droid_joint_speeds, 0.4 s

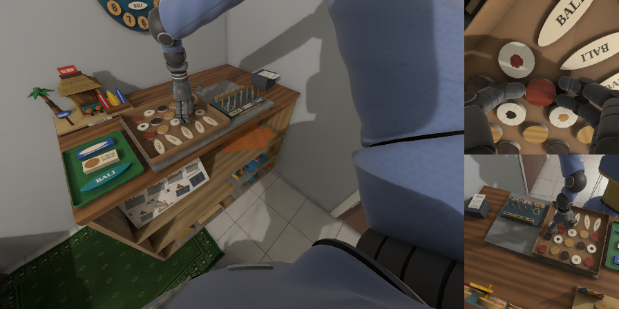R joints 126 9 -128 95 -55 32 11, 790 32 25, 1 0 -100, -96 29 -1, 48, tips 0 -36 159, 15 35 160, -15 35 160. Torso joints 461. Base. Camera 133 -21 455, 65 -15 -74, -23 -97 0

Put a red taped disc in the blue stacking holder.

[0.03, -0.01, -0.02, 0.00, 0.03, 0.02, 0.01, 0.68, 0.000, 0.000, 0.000, 0.000, 0.000, 0.000, 0.000, 0.000, 0.000, 0.000, 0.000, 0.000, 0.000]
